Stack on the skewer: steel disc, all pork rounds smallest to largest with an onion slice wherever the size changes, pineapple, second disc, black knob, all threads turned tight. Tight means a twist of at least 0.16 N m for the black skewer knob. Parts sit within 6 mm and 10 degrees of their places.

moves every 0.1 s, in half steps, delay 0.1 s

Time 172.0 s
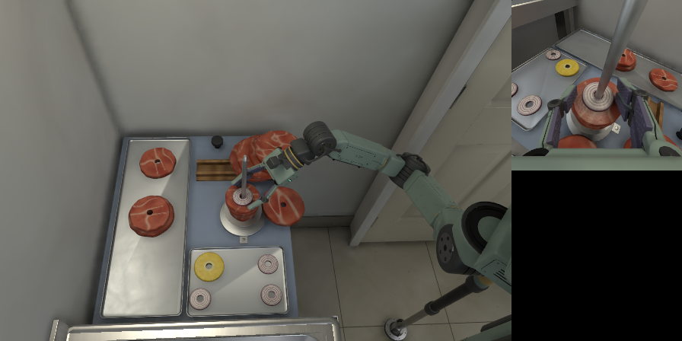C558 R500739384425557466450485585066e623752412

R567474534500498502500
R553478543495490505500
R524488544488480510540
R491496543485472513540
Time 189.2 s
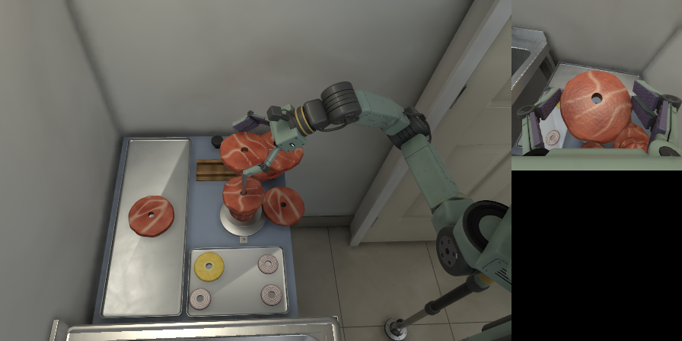C558 R495690384419557491483492598110e607712421

R502508500
R504520501
R504532501
R502540498
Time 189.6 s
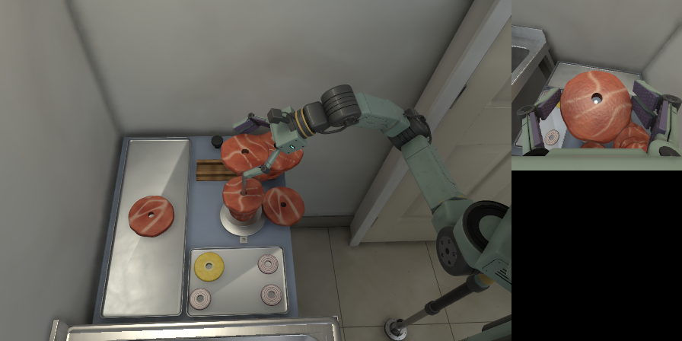C558 R495694384418557491483492598110e608715421

R500546500
R500554500
R502574500
R502590500
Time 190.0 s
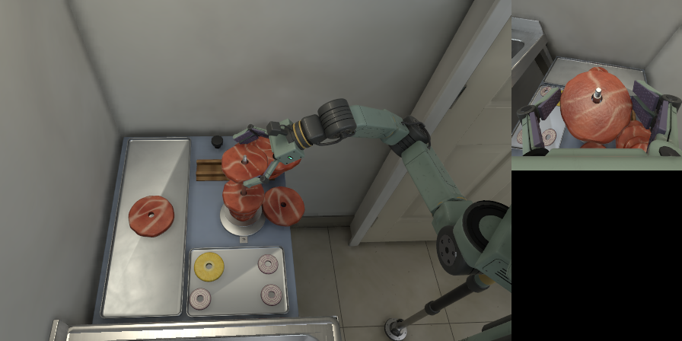C558 R495707384419557491483492598110e612725420

R500596500
R500598498
R502584500
R502568500
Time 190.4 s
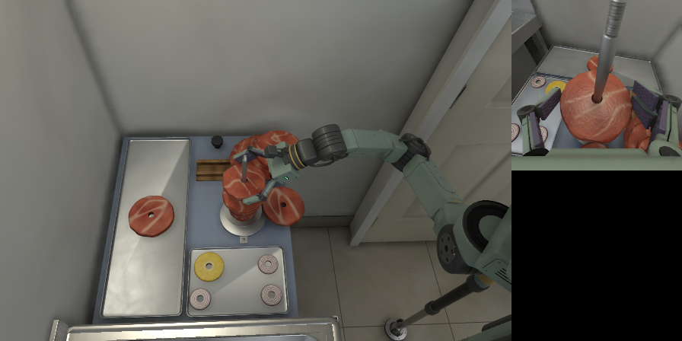C558 R495726384418557491483492598110e616737418

R500548498
R500530500500500500510
R502514500
hold
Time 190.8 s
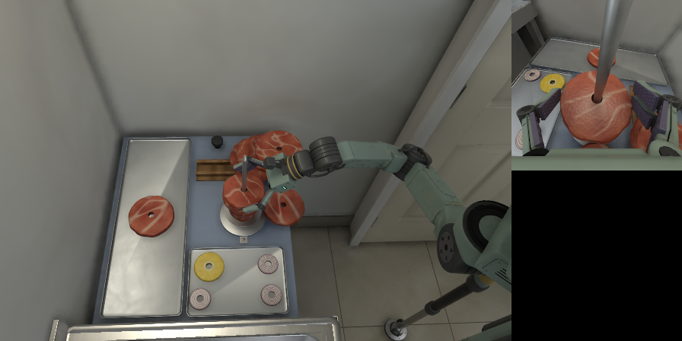C558 R496735384418557491483492598114e620745414

R500500500500500498500
hold
hold
hold
R512496502
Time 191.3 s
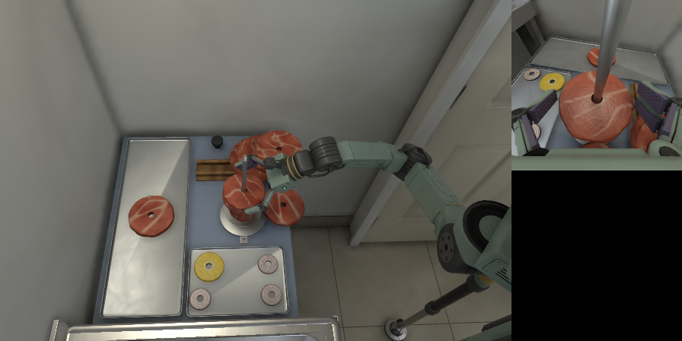C558 R496735384419557491483492598120e620745415

R528490504
R554480507
R571474502
R569468479498496502500
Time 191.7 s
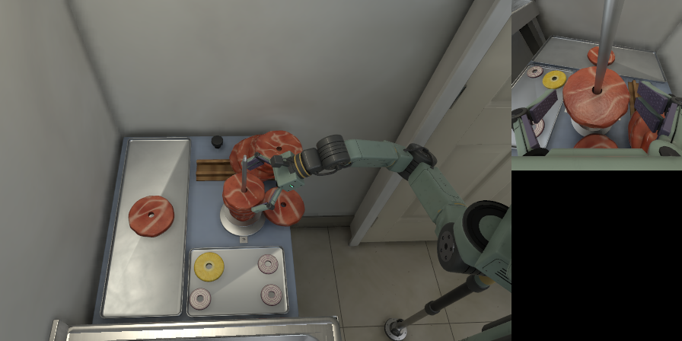C558 R504732385418557491483492598120e628745415

R555466448497492505460
R522470421497490505460
R493478405497488505460
R469488400500488502460
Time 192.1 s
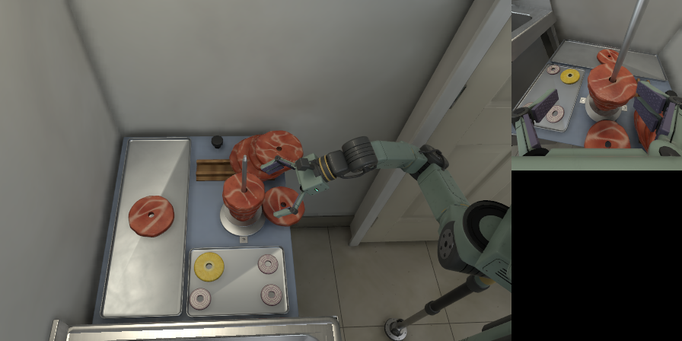C558 R513725372417554485478493597112e627744415

R457498408503490496460
R450514413505490495467
R448532422509492498500
R445550428508490500500
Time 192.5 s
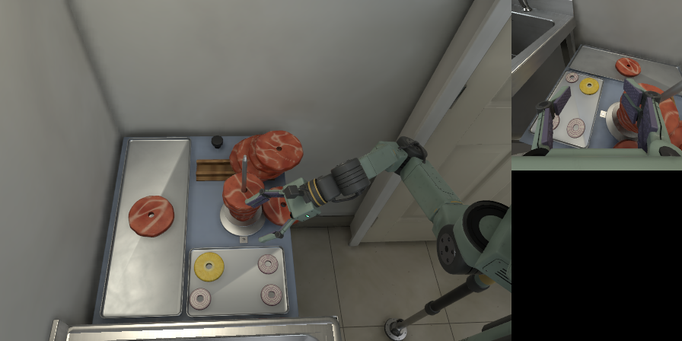C558 R503727352420556481471490595076e607738416

R447560436506490501500
R447566440504486503500
R448566445504482503500
R446568444502480502500
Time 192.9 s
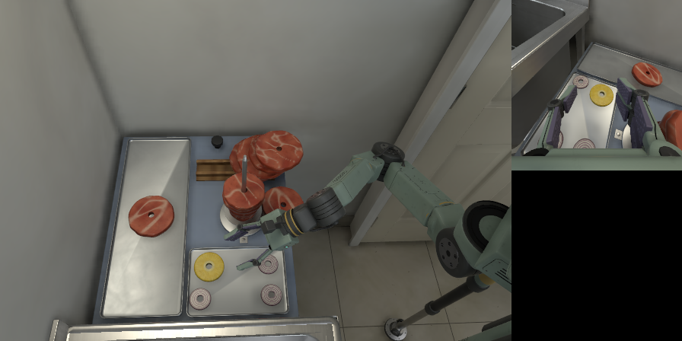C558 R492738339421557477464486592066e597742412

R445568446502478500500
R450566453500480500500
R458558465500486500500
R470542478500492500500
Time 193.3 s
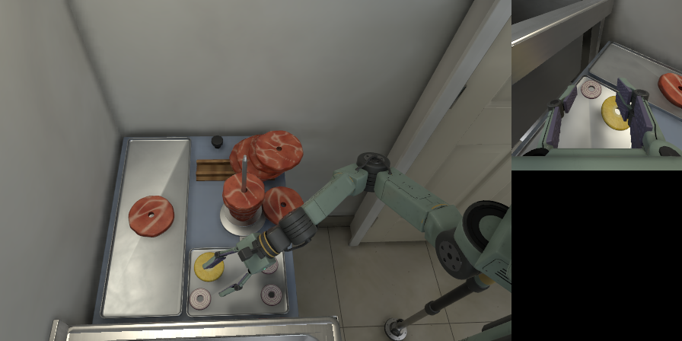C558 R479754327426557465449485585066e588748405

R484526489
R493514496
hold
hold
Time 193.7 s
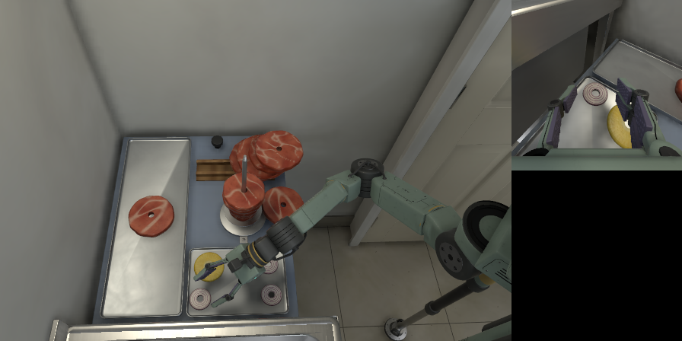C558 R476759324426557464447485584066e586749404

hold
hold
R494508499
R487518495
R481528492
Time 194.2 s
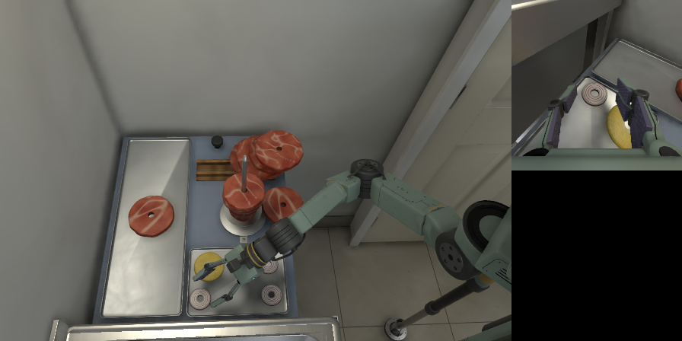C558 R475760324426557464447485584066e586750404

R478534489
R480530490
R485522493
R495512495
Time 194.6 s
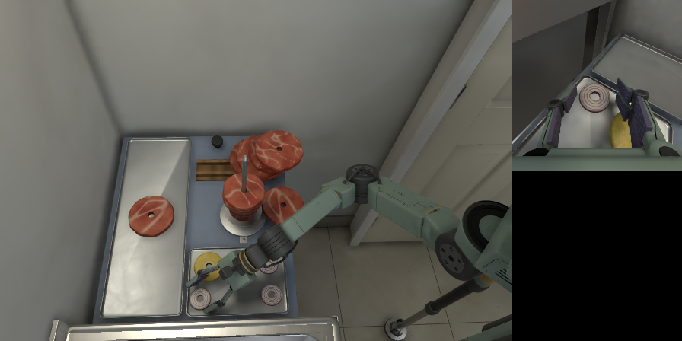C558 R470767322426557464447485583066e583753400

hold
R500500500
R500500500500500500484
hold
hold
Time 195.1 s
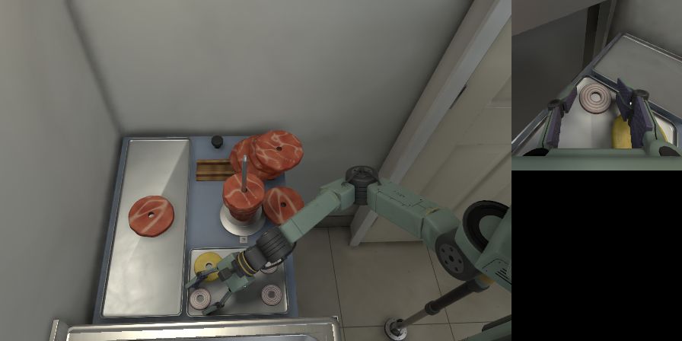C558 R470768321426557464447485584065e583753400

hold
hold
hold
hold
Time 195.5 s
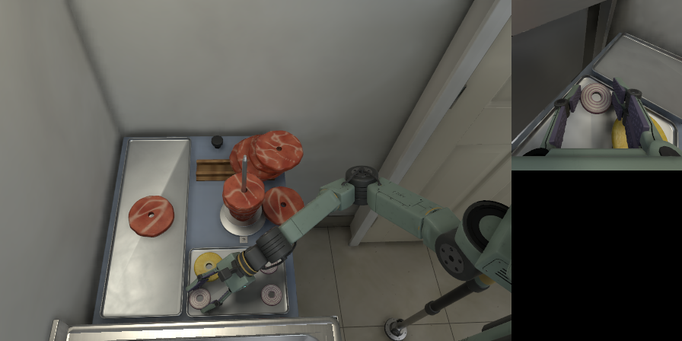C558 R470768321426557464447485584052e583753400

hold
R500486500500500500494
R500468502
R504442511
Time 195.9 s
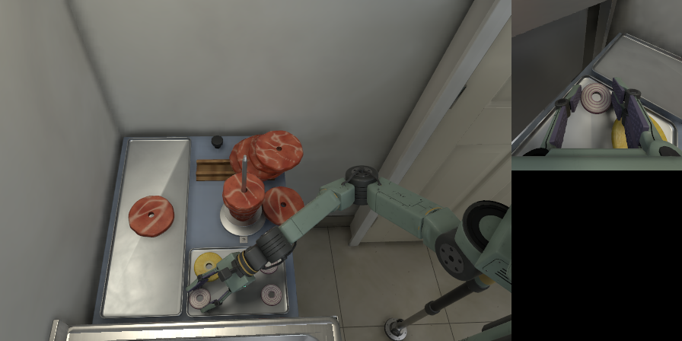C558 R470766321426557464447485583051e583751400

R508422520
R515414536
R519414549
R523414558
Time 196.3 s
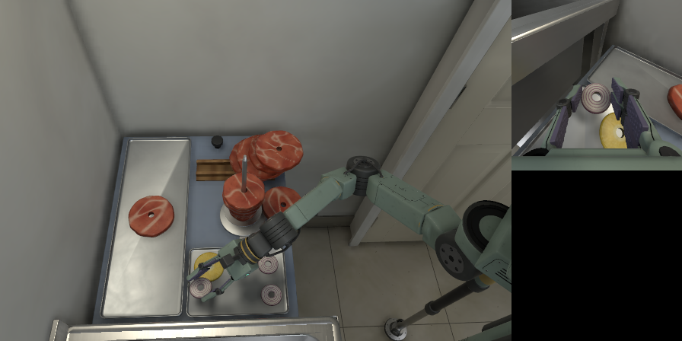C558 R473749328426557464447485584049e584742406

R525416558
R525414558500502500500
R524416556
R524414556
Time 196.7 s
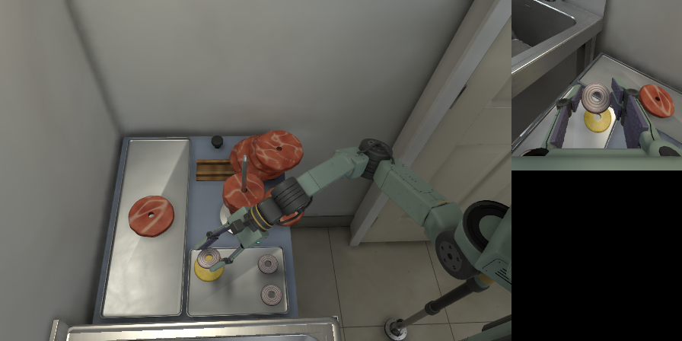C558 R478730340426557464448485584048e590731413

R524414552
R523414549
R524412554502502500500
R525416556
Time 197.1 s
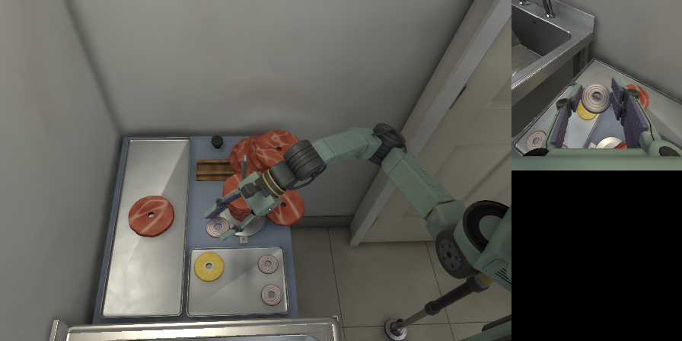C558 R484711352426557465448485584048e595720417

R527418560
R526422562502500500500
R528424565
R527426569502502500500
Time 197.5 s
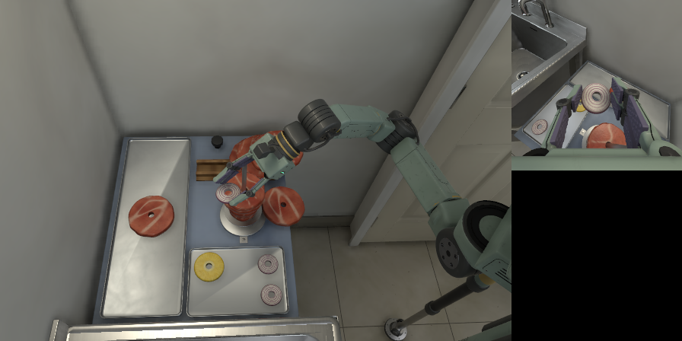C558 R490693365426558466449483584048e600711420

R527436571500502500500
R524480564498502500500
R518524555496502499500
R512532541e518542502
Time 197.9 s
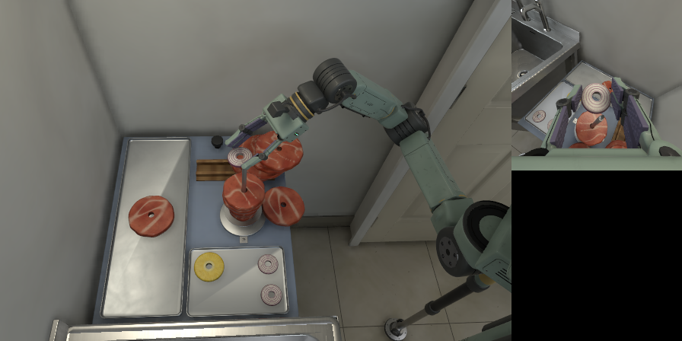C558 R496683378426558466449484585048e605708421

R507520524e508526500
R504510511500500500500e508510502
Re502504500
hold
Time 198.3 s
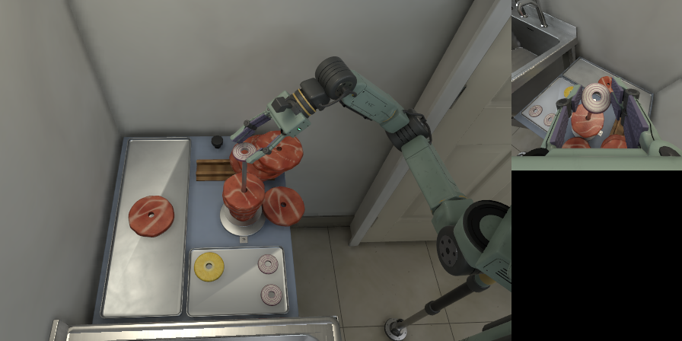C558 R498688384425557466450485585048e608715421

hold
hold
R500500500
hold
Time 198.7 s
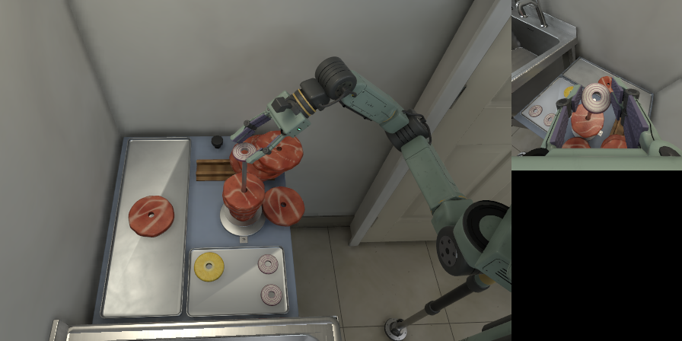C558 R498688384425557466450485585048e608715421

hold
R502510498
R502520498
R500530500
R500538500
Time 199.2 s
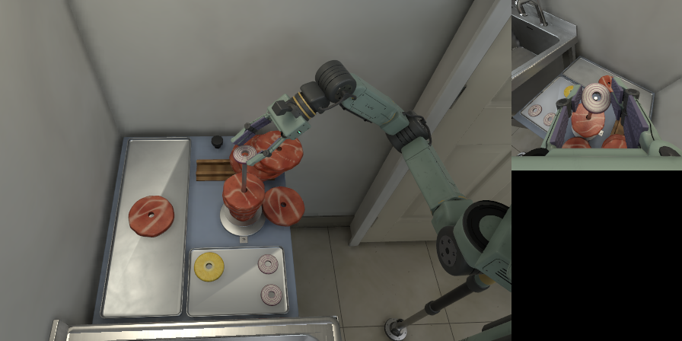C558 R498692384425557466450485585048e609718421

R500542500
R500548500
R500564500
R500580500
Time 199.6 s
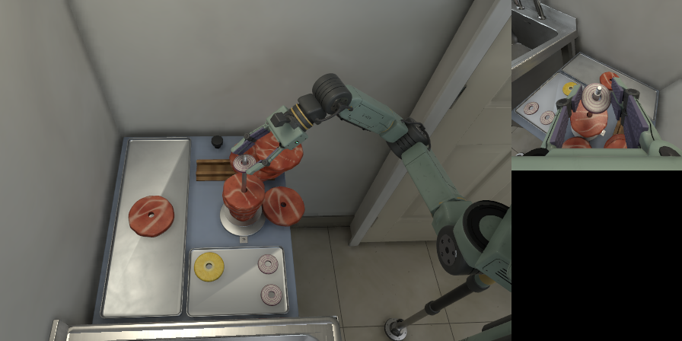C558 R498703384425557466450485585048e612726420

R502592500
R502592500
R500580500
R500568500
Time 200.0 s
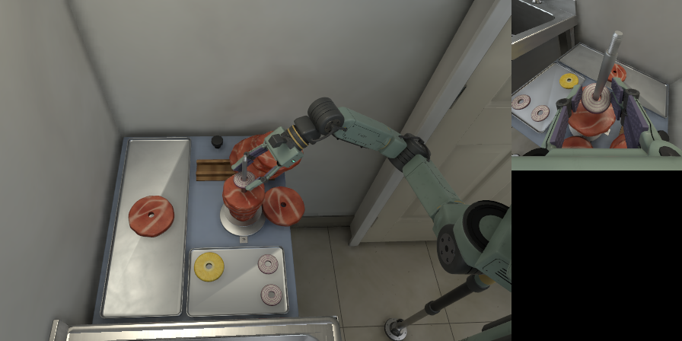C558 R498722384425557466450485585048e617740417

R500546500
R500528498500500498517
hold
hold
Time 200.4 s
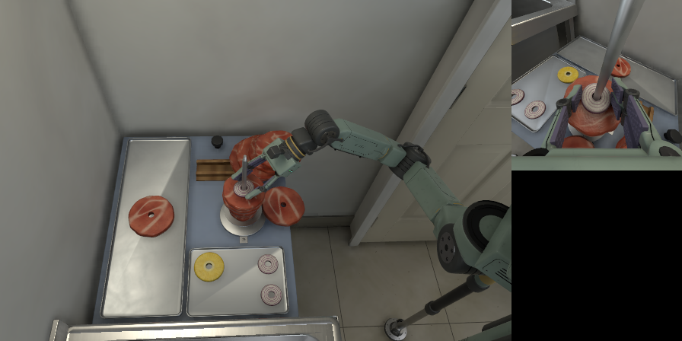C558 R498730384425557466450485585053e619744415

R500500502500500500500
hold
hold
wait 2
R513496505
